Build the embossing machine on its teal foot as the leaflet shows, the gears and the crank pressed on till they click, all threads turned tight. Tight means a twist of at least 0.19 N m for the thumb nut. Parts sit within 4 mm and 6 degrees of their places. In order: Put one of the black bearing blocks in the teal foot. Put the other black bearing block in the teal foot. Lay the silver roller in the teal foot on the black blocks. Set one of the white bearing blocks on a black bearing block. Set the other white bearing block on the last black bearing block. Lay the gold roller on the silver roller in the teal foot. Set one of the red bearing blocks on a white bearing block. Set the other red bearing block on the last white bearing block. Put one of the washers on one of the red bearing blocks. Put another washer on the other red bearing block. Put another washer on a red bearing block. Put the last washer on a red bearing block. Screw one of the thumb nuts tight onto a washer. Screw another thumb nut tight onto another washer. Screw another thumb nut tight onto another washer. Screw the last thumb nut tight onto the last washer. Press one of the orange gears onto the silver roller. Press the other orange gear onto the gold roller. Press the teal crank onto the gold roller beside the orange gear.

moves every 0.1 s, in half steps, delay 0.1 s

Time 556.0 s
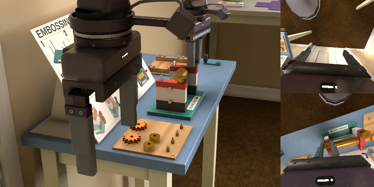C523 R535597525500600500439500421023e603505545 L490564357500600500465500406110e553475320

R503498500500534500500
R503498500500514500500
hold
hold
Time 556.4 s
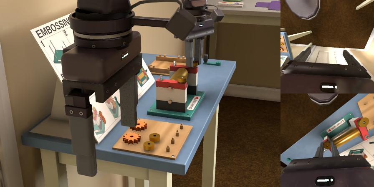C523 R535597525500600500423500437023e603506545 L490564357500600500465500406110e553475320

R503498500500500500510
hold
hold
hold
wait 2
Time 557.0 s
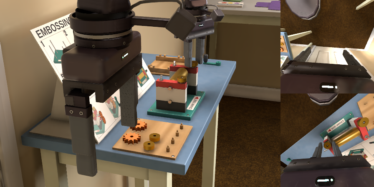C523 R535597525500600500422500437033e603506545 L490564357500600500465500406110e553475320

R502500499500492500500
R502500499500454500500
R503498500500414500500e493486495
R503498500500396500500
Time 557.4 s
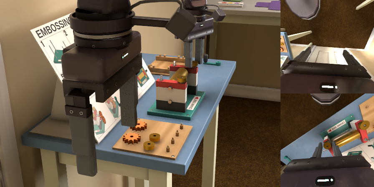C523 R535597525500600500433500426033e603506545 L490564357500600500465500406110e553475320

R503498500500392500500
R503500500500392500500e492484494
R501500502500392500500
R501498502500392500500
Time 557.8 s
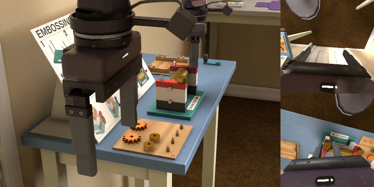C523 R535597525500600500508500400033e602502544 L490564357500600500465500406110e553475320

R502498499500394500500e491484492
R503498500500394500500
R503498500500392500500
R503500500500392500500
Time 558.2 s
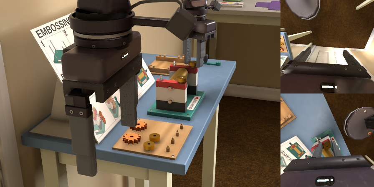C523 R535597525501600500578500438033e602499543 L490564357500600500465500406110e553475320

R503500500498392501500
R502498499498392501500
R503498500500392500500e496502498
R503498500501392502500
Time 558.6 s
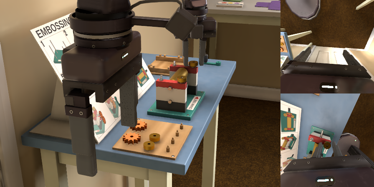C523 R535597525500600500599500515033e601497542 L490564357500600500465500406110e553475320

R503500500500394500500e497502500
R503498500500394500500e496510501
R503500500500392500500
R503500500500392500500
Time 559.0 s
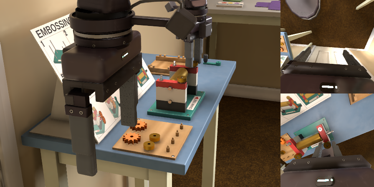C523 R535596525500600500556500583033e602498543 L490564357500600500465500406110e553475320

R500498500500392500500e496500498
R502498499500392500500
R503500500500392500500e497504500
R503498500498394501500
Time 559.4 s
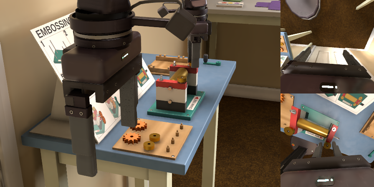C523 R535597525500600500477500597033e601497542 L490564357500600500465500406110e553475320

R504498502500394500500e497502500
R503498500500392500500
R503500500500398500500
R503500500500422500500
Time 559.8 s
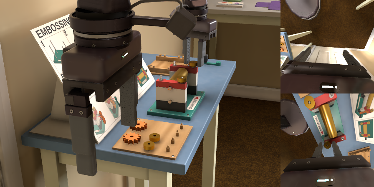C523 R535597525500600500413500549033e601497543 L490564357500600500465500406110e553474320

R502498499500452500500
R502498499500478500500
hold
hold
